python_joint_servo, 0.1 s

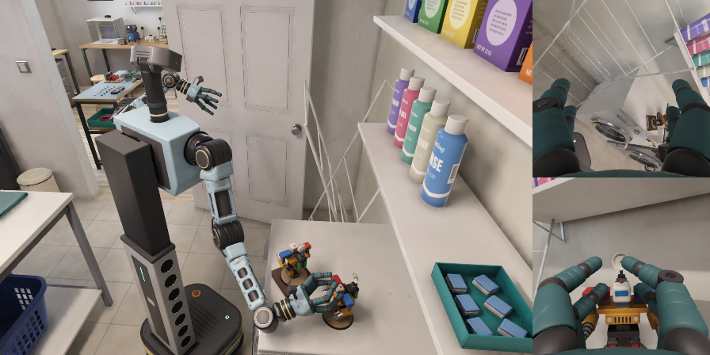R joints -9 13 115 60 114 -85 -15, 69 -707 153, 77 -55 33, -57 -82 -3, 21, tips 19 -29 131, 19 8 131, -19 25 132, -19 -25 132. L joints 31 64 -5 131 -81 65 -46, 443 149 413, 45 -75 -49, -31 -65 70, 112, tips 19 66 131, 19 -66 131, -19 -66 131, -19 66 131. Torso joints 798. Base. Camera -555 -969 958, 65 53 -54, 63 -78 -1
right.servo_j([-0.149, 0.235, 2.002, 1.052, 1.986, -1.479, -0.262])
right.gripper.move(0.021)
right.move_thumb(0.019, -0.029, 0.131)
right.move_index(0.019, 0.008, 0.131)
right.move_middle(-0.019, 0.025, 0.132)
right.move_ring(-0.019, -0.025, 0.132)
left.servo_j([0.534, 1.115, -0.089, 2.278, -1.410, 1.138, -0.801])
left.gripper.move(0.112)
left.move_thumb(0.019, 0.066, 0.131)
left.move_index(0.019, -0.066, 0.131)
left.move_middle(-0.019, -0.066, 0.131)
left.move_ring(-0.019, 0.066, 0.131)
torso.move(0.798)
base.move(0.000, 0.000, 0.000)

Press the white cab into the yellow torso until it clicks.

right.servo_j([-0.148, 0.213, 1.993, 1.134, 1.970, -1.447, -0.208])
right.move_thumb(0.019, -0.030, 0.131)
right.move_index(0.019, 0.009, 0.132)
left.move_index(0.019, -0.066, 0.132)
